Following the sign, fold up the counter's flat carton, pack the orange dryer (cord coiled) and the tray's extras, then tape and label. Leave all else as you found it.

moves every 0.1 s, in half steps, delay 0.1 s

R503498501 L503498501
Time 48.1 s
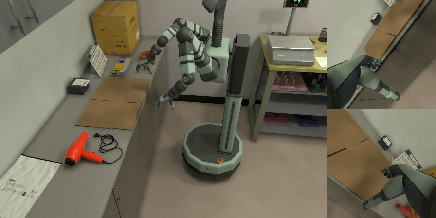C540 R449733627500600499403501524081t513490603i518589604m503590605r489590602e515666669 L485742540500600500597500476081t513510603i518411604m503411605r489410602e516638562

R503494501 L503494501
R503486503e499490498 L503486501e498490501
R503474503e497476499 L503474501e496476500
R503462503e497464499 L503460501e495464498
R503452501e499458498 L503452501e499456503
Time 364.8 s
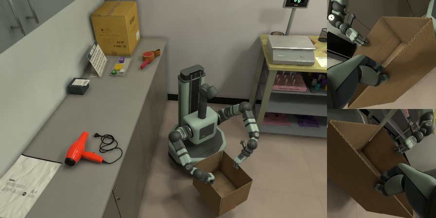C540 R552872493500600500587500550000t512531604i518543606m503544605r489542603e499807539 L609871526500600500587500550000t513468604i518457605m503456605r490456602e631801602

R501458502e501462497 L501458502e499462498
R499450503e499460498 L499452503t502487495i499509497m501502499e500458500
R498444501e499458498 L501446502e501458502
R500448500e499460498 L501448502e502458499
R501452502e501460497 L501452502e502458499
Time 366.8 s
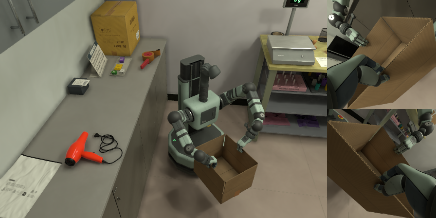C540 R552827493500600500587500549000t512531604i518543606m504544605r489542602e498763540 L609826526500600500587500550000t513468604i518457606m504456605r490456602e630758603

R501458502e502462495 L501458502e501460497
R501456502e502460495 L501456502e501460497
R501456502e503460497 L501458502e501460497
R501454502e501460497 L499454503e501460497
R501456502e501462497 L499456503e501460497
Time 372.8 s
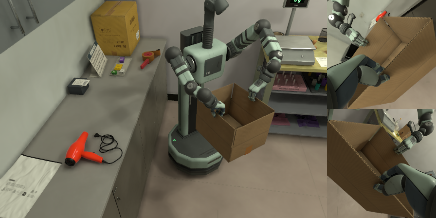C540 R552718493500600500587500550000t513531604i517543605m503543604r490542603e498654540 L608717525500600500587500550000t514468604i518457606m504456605r489456602e630648603

R502454504e502462495 L501454502e500462496
R502458504e502464495 L502458504e500462496
R500456504e502464495 L500458504t501486495i499509496e501462497
R500456504e500464496 L500456504e503462497
R501456502r500496498e500464496 L502456504e503462497
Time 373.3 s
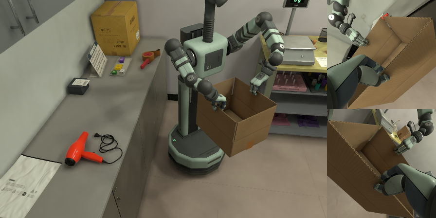C540 R552707493500600500587500550000t513531604i517543605m503543604r490542603e499643540 L608706525500600500587500550000t514468604i519457606m504456605r489456602e630637603

R502458504e502464495 L502458504e502462495
R502456504e504462494 L502458504e502462495
R500454504e502462495 L500456504e500460496
R500456504e502462495 L500456504e502462495
R500456504e502464495 L500456504e502462495
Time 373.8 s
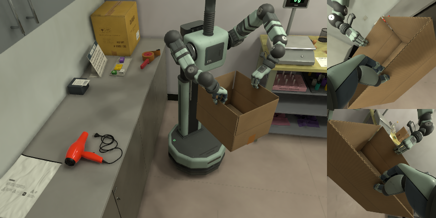C540 R552696493500600500587500550000t512531604i517543605m503544604r489543603e498632540 L609695525500600500587500550000t514468604i519457606m504456605r489456602e630626603

R502458504e502464495 L502458504e502464495
R502460504e502464495 L502460504e502464495
R502464504e503464492 L502464504i498510496r501503499e501464493
R500468504e505466491 L500470504e503466492
R500476504e504478494 L500478504e501478493
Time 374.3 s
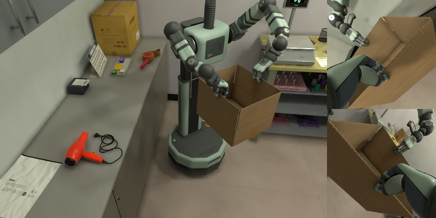C540 R552686493500600500587500550000t512531604i517543605m503544604r489543603e499619540 L609685525500600500587500550000t514468604i519457606m504455605r490456602e630614602

R502484504e502490495 L501484502e502490495
hold
hold
L500498504
hold
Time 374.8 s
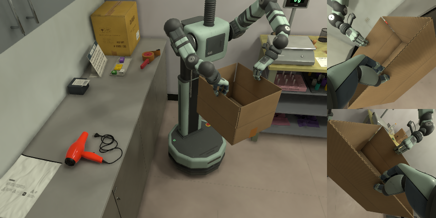C540 R552684493500600500587500550000t512531604i517543605m503544604r489543603e499617539 L609683525500600500587500550000t514468604i519457606m504456605r490456602e630612602

R500496504
hold
B501500498
B502500494
B503501489
B504501484
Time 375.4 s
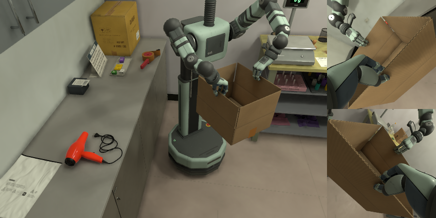C540 R551684493500600500587500549000t512531604i517543605m503544604r489543603e498617540 L608683524500600500587500549000t514468604i519457606m504456605r490456602e630612601

B505501479
B507501475
B508501470
B509501465
B510501461
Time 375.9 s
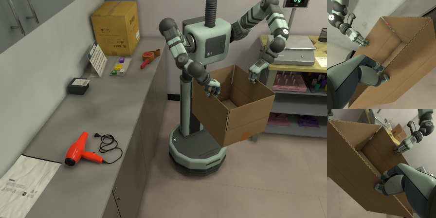C540 R539684490500600500592500539000t512531604i517543605m503544604r489543603e491617542 L598683516500600500592500540000t514468604i519457606m504456605r490456602e629612590

B512502456
B513502452
B514502448
B515502444
B516502440
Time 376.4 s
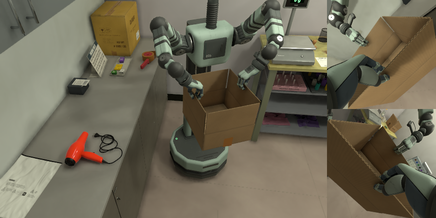C540 R520684488500600500597500525000t512531604i517543605m503544604r489543603e482617547 L583683505500600500597500525000t514468604i519457606m504456605r490456602e625612575

B517502436
B518502434
B519502430
B520502428
Lt502487495i497511495 B520502424
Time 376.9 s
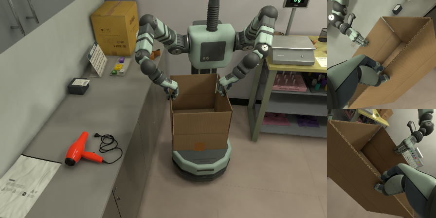C540 R488684493500600500600500498000t512531604i517543605m503544604r489543603e466617560 L553683491500600500600500499000t514468604i519457606m504456605r490456602e611612547

B521502422
B522502419
Li500509496 B522502417
Rt500513496m501497499 B523502415
B523502414
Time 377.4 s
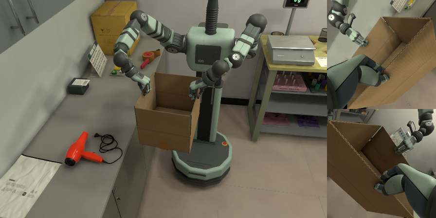C540 R458684505500600500596500472000t512531604i517543605m503544604r489543603e456617574 L521683487500600500596500472000t513468604i517457605m504456605r490456602e594612527

B524502413
B524502411
B524502410
B524502409
B524502408
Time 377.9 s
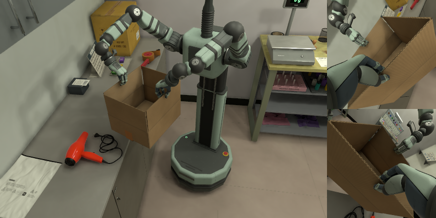C540 R428684530500600500582500443000t512531605i517543605m504543605r489543603e448617596 L482683493500600500582500443000t514468604i519457605m504456605r490456602e564612508

B524502409
B524502410
B525503410
B525503410
B524502412
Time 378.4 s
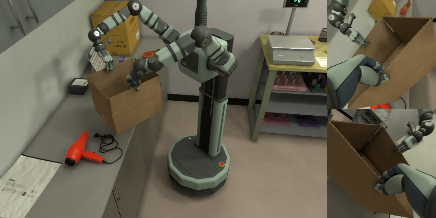C540 R407684564500600500559500419000t512531605i517543605m504543605r489543603e447617620 L446683512500600500559500420000t514468604i519457605m504456605r490456602e528612499

B523502413
B523502414
B522502416
B522502418
B521502421
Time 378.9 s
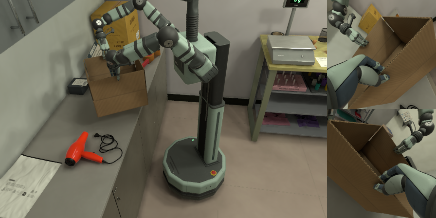C540 R398684601500600500531500405000t512531605i517543605m504543605r489543603e454617642 L419683539500600500532500405000t514468604i519457605m504456605r490456602e493612502

B521502422
B520502426
B519502428
B518502431
B518502435
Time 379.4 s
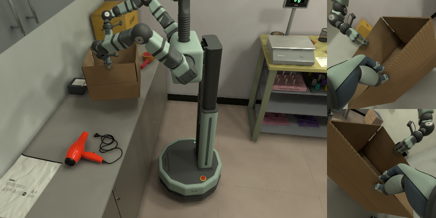C540 R400684634500600500504500400000t512531605i517543605m504543605r489543603e465617659 L403683569500600500505500400000t514468604i519457605m504456605r490456602e465612513

B517502438
Rt501513495i500495499m500497498r501495497 B516502441
B514502446
B513502450
B512502454
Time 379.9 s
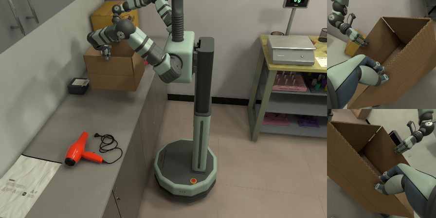C540 R409684661500600500481500402000t512531605i518543606m504543604r489542602e480617671 L397683597500600500482500402000t514468604i519457605m504456605r490456602e442612530

B511502458
B510501462
B509501467
B508501472
B507501477
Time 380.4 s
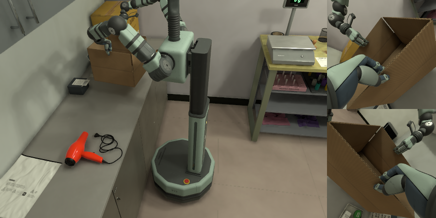C540 R416684674500600500469500405000t512531605i518543606m504543604r489542602e487617675 L397683612500600500470500405000t514468604i519457605m504456605r490456602e433612540

B505501481
B503501486
B502500491
B501500496
hold
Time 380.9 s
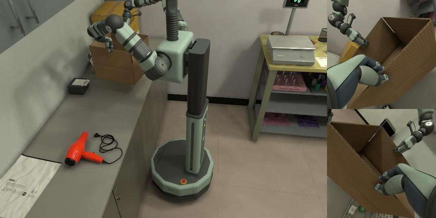C540 R420684679500600500464500407000t512531605i518543606m504543604r489542602e491617677 L397683619500600500465500406000t514468604i519457605m504456605r490456602e429612545

hold
hold
R498508479 L498508479
R493520464 L493520462
R489530444 L489530444
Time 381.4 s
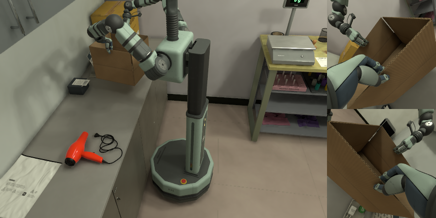C540 R420686677500600500464500407000t512531605i518543606m504543604r489542602e491617677 L397684617500600500465500406000t514468604i519457605m504456605r490456602e429612545

R485536433t502514495r501496498 L487536432
R485538428 L485540428
R486540430 L484540431
R485540433 L487542432
R485540433 L487542432
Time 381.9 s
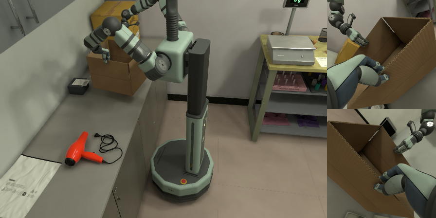C540 R416696661500600500464500407000t513531605i518543606m504543604r489543602e485615671 L392695600500600500465500406000t514468604i519457605m504456605r490456602e427612538

R485540433 L487540432
R487540434 L485538435
R490538446 L489538444
R492536460 L492538460
R496532480500500500500 L498534479
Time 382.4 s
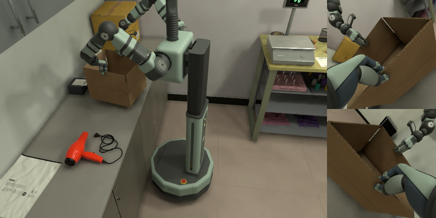C540 R412707645500600500464500407000t513531605i518543606m504543604r489543602e476616665 L389706584500600500465500406000t514468604i519457605m504456605r490456602e424615532

R501530493 L502528495
R503524501 L504524500
R504518500 L504518500
R504508500501500502500 L504510498
R504502498
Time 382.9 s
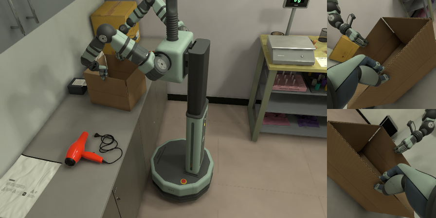C540 R411714643500600500464500407000t513531605i518543606m504543604r489543602e471620665 L388713583500600500465500407000t514468604i519457605m504456605r490456602e420618533

hold
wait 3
R504498500
L504498500
hold
hold
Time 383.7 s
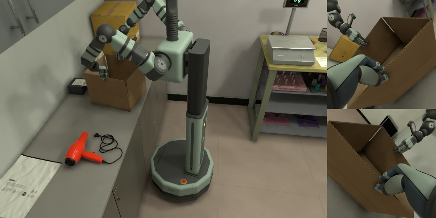C540 R412714644500600500465500406000t513531605i518543606m504543604r489543602e471620665 L388713583500600500465500406000t514468604i519457605m504456605r490456602e420618533

hold
R502502499 L502502499
R504506498 L502504499
L504504498
hold
R502500499
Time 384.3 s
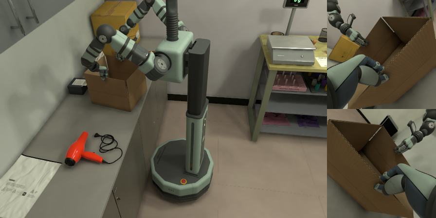C540 R412715644500600500465500406000t512531605i518543606m504543604r489543602e471620665 L388714583500600500465500407000t514468604i519457605m504456605r490456602e420619533

hold
R502500499500500500500t501511496i500496498m500499499r501497499 Lt502490497i498507498
Rt500504499i500499500m500499500r500499500 Lt501497499i499502499r500501500
Rt500499500i500501500m500501500r500501500 Lt500501500i501500500m500499500r500499500
Li501499500
Rt500499500i500502501m500501500r500501500 Li501498500m500498500r500498500
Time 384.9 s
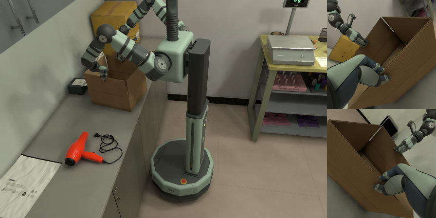C540 R412715643500600500465500406001t512530605i518543606m504544604r489543602e471620665 L389714583500600500465500407002t513471605i518458606m504455605r490456602e420619533

Rm500502500r500502500 Lt501500500i500497500m500498500
Rt500498499i500505500m500504500r500504500 Lt501502499i500494499m500496500r500496500
Rt500494499i500508499m500507500r500509500 L502500499t500506499i501487499m500493500r500492500
Rt500491500i500513500m500510501r500509500 Lt499511499i500483497m500490500r500490500
Rt500491500i500513500m500511501r500510500 Lt499509500i500487499m500490500r500489500
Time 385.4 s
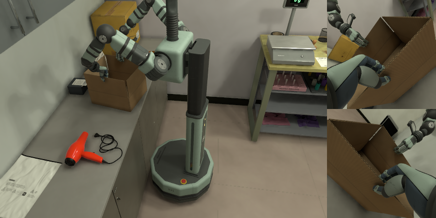C540 R412715644500600500465500406010t512526604i518548605m504549604r489549602e471620665 L389714583500600500465500406012t514474604i519451605m504450605r490450602e420619533

Rt500495500i500508500r500508500 Lt499504501i499494501
Rt500499500
hold
hold
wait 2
R502470499t500497500i500503500m500503500r501503500 L502470499t500503499i500497500m500497500r500497500
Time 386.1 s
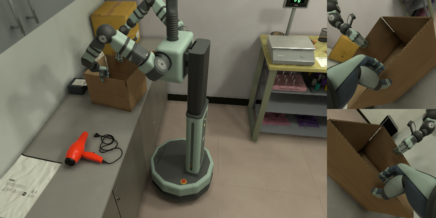C540 R412715643500600500465500406026t512520604i518559605m504559605r489559602e471620665 L389714583500600500465500406027t512480605i518441605m504441605r490441602e420619533

R504444500t500493500i500506500m500506500r501506500 L501444497502498499500t500506499i500494500m500494500r500494500
R509438507497508497500t500490500i500509500m500509500r500509500 L500438489501490497500t500509500i500491500m500491501r500491500
R513454514493518494500t500489500i500511500m500511500r500511500 L499454481501482491500t500511500i500489500m500490500r500489500
R511474521492528490500t500488500i500511500m500511500r500511500 L494472476499474487500t500512500i500489500m500489500r500489500
R510490524491534489500t500491500i500509500m500509500r500509500 L489488474500468485500t500510500i500491500m500491500r500491500
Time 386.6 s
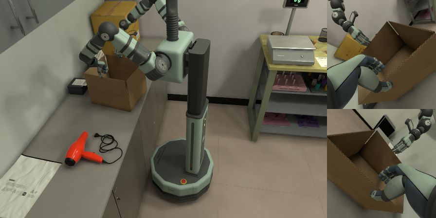C540 R413704645502600498459499409044t512511605i518567606m504568605r489568602e477616665 L388703581503600500471501404043t512488604i518433605m504433605r490432602e424614528

R511498526488536488500 L488498472500464485500
R513498527488536488500 L490500472500464485500
R516498528489536489500 L493498468500464485500
R517500525489536489500 L493498468501464482500
R515500526488536488500 L491498469501464482500
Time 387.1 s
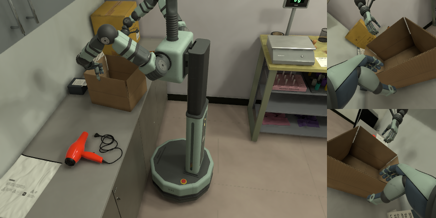C540 R415703652510599486432497426061t512503605i518576606m504576605r489577602e484616671 L386702574516599504502503400062t512498604i518424605m504424605r490423602e425614520

R513500527488536488500 L491500469500466485500
R513502525488536488500 L493502473500466485500
R510506520489534489500 L494504476499466483500
R508506514485532489500 L495506483503468481500
R506508510478530490500 L497508488509470479500
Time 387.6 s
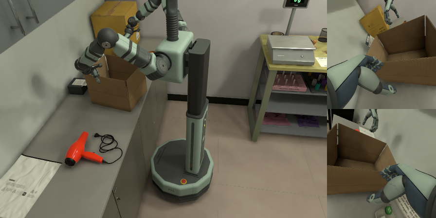C540 R418703658514595472412499452061t512502605i518576606m504576605r489577602e490617676 L384702567529595512533501406062t512498604i518424605m504424605r490423602e426615511

R505510507473526492500 L500510494513474475500
R504510505471522493500 L500510496517476473500
R503510503468522492500 L498508496517478473500
R503510501468522492500 L501508497517478473500
R502510499468522492500 L502510499517478473500
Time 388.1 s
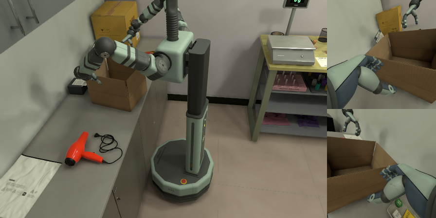C540 R419706659513584447403498474061t512502605i518576606m504576605r489577602e494625685 L383705566544584531555502417062t512498604i518424605m504424605r490423602e423623502

R504512498468522492500 L504512498517478473500
R503512497471522493500 L502512499517478473500
R503514497471524493500 L503512501519476473500
R501514497468524492500 L503512501519476473500
R503514497468522492500 L505512502517478473500
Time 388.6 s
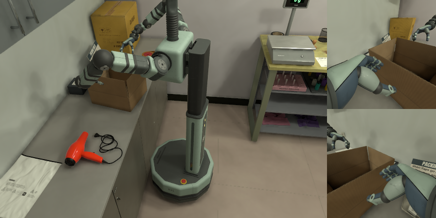C540 R419709658504563423400502497061t512502605i518576606m504576605r489577602e499638694 L384708566555562556573498431062t512498604i518424605m504424605r490423602e420635491

R503514497468522492500 L505514502517478473500
R502512495469524493500 L505514502517478473500
R502514495468524492500 L504514500517476473500
R502514495468522492500 L505512502517476473500
R503514497468522492500 L505512502519478473500
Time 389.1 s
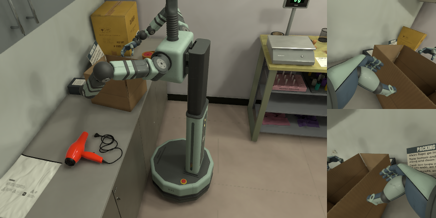C540 R418711657492541409402511514061t512502605i518576606m504576605r489577602e502646698 L384711568554541573583489445062t512498604i518424605m504424605r490423602e420644486

R505514496471522493500 L505514502519478473500
R504514494471524493500 L507514501517476473500
R503514492468524492500 L508514503517476473500
R503514492468522492500 L508512503517478473500
R502512495470522491500 L506512504516478471500
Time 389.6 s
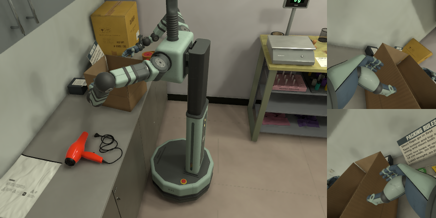C540 R418715655475516405407524529061t512502605i518576606m504576605r489577602e506656700 L385714569544516588588476460062t512498604i518424605m504424605r490423602e421654481

R502508495474518485500 L506508504509484470500
R502506495479512476500 L505506502499490468500
R502500495483506470500 L503500501491494467500
R501500497485502465500 L503500501487498464500
R501500497484500463500e501478497 L503500501485500465500
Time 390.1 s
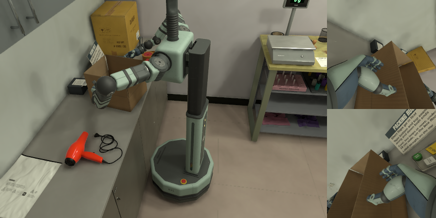C540 R418716654463501407418547533061t512502605i518576606m504576605r489577602e507658701 L385716570534501594583453470062t512498604i518424605m504424605r490423602e422656479

R501500497484500463500 L503500503484500463500e500474506
R501498497487500464500 L505498502484500463500
R501498497487500464500 L504498500484500463500
R500498496486500462500 L503498501485502465500
R501498497486500462500 L503500501485502465500
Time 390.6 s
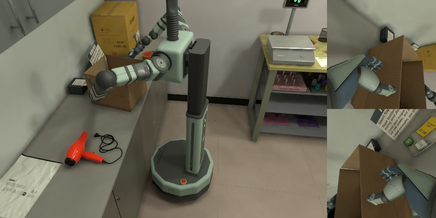C540 R418717654463501407438574526061t512502605i518576606m504576605r489577602e506652700 L386716571534501594563425478062t512498604i518424605m504424605r490423602e422649481

R501498497487500464500 L503500503484500463500
R501498497485500465500 L503498503484500463500
R501500497484500463500 L503498501487500464500
R501500497486500462500 L503500501487500464500
R501500497487500464500 L503500501484500463500
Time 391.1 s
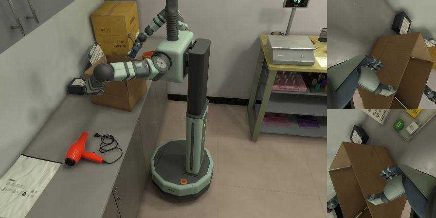C540 R417717653463501407467593514061t512502605i518576606m504576605r489577602e501647698 L386716571535501594534407489062t512498604i518424605m504424605r490423602e420644486

R501498497485498465500 L503500501484500463500
R501500497484500463500 L503500503485500465500
R501502497486500462500 L505502502485502465500
R501508497487500464500 L503508503486502462500
R501516497487500464500 L503516501486500462500
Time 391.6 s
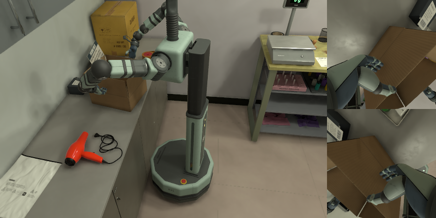C540 R417717652464502407500600502061t512502605i518576606m504576605r489577602e494646696 L386716572536502593502400501062t512498604i518424605m504424605r490423602e416643492

R500520496484500463500 L503520501486500462500
R501520497484500463500 L503520501485500465500
R504520498487500464500 L503520501485500465500
R504520498487500464500 L503520501485500465500
R501520497485500465500 L504520500486500462500
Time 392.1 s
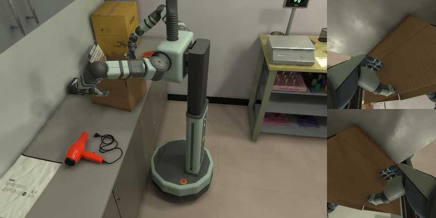C540 R417722652465502406533594490061t512502605i518576606m504576605r489577602e486650694 L386721572536502593469406514062t512498604i518424605m504424605r490423602e411649499

R501520497484500463500 L503520501486500462500
R501520497487500464500 L503520501487500464500
R502520499487500464500 L503520501485500465500
R501518497485500465500 L504520500485500465500
R503520497484500463500 L503520501486500462500
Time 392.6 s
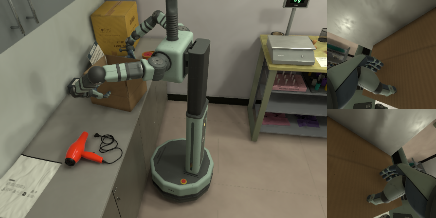C540 R417728652465502406561576479061t512502605i518576606m504576605r489577602e478660691 L386727573536501593440424524062t512498604i518424605m504424605r490423602e406659505

R503520497486500462500 L503520501486500462500
R501520497487500464500 L503520501487500464500
R502516499488500471500 L503516501488500471500
R504512498490500476500 L504512500490500476500
R504506498495500487500 L504506500495500487500
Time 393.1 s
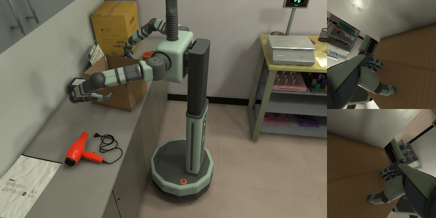C540 R416733651466501406582550471061t512502605i518576606m504576605r489577602e471672687 L386732573537501593419451532062t512498604i518424605m504424605r490423602e404671511

hold
hold
hold
R502500499
R502508499e497516497 L502508499e500518504
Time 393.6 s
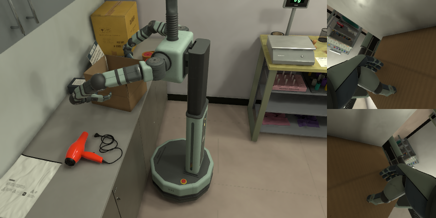C540 R417734651466501406585544470061t512502605i518576606m504576605r489577602e470674686 L387733573537501593416456533062t512498604i518424605m504424605r490423602e404674513

R502524499e497532499 L502524499e500534504
R502540499e499548498 L502542499e500550504
R502548499e496554495 L502548499e499554509
R504552498e495556493 L504552498e499556509
R504546498e493550494 L504544500e499550509
